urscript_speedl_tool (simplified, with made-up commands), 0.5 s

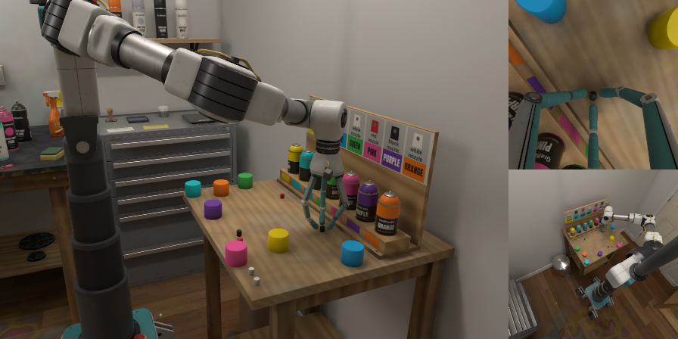R 185 492 966, 0 100 0, -80 0 61, 24, tips 0 -18 199, 16 9 199, -15 9 199. Base. Camera 1364, 0 33 94, 100 -1 0

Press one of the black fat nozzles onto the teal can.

speedl(in_tool([0.000, 0.000, 0.000, 0.00, 0.00, 0.00]), a=5)
rq_move(233)
set_thumb([0.000, 0.009, 0.000])
set_index([-0.009, -0.005, 0.000])
set_middle([0.007, -0.005, 0.000])
set_base([0.000, 0.000, 0.000])
